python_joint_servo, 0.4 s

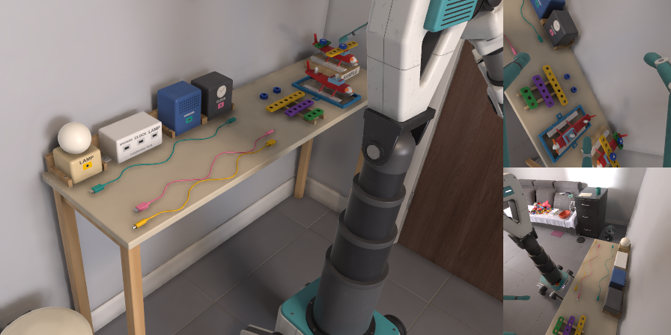R joints -20 35 50 135 -102 81 -132, 416 -346 335, 75 32 -58, 57 -76 31, 175, tips 0 -96 200, 83 48 200, -83 48 200. Torso joints 405. Base. Camera -447 878 831, 56 -59 -58, -68 -73 8
arm.servo_j([-0.350, 0.618, 0.878, 2.348, -1.787, 1.419, -2.310])
arm.gripper.move(0.175)
arm.move_thumb(0.000, -0.096, 0.200)
arm.move_index(0.083, 0.048, 0.200)
arm.move_middle(-0.083, 0.048, 0.200)
torso.move(0.405)
base.move(0.000, 0.000, 0.000)

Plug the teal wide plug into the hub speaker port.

arm.servo_j([-0.352, 0.616, 0.882, 2.343, -1.783, 1.418, -2.316])
base.move(-0.043, 0.100, 0.000)
